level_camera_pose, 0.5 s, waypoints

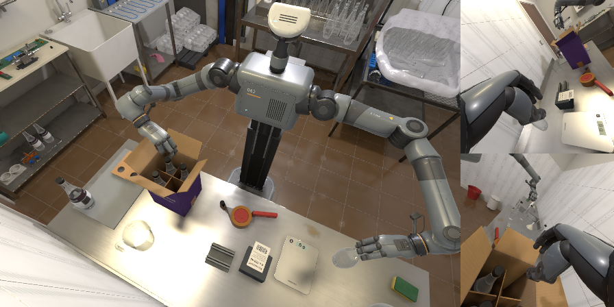R -218 762 527, 21 96 -20, 75 -29 -60, 44, tips 17 17 123, 26 77 124, 6 77 125, -13 40 67. L 501 816 174, -37 93 -2, 93 37 7, 20, tips 17 -28 124, 25 -65 125, 6 -65 125, -14 -66 121. Base. Camera 1195, 4 83 56, 100 -4 0
R445691382521596480575471440044t500500500i500500500m500500500r500500500 L625704293463593498593537507020t500500500i500500500m500500500r500500500 B500500500

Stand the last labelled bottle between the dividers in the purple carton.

R413691373506595468531468411044 Li500499501
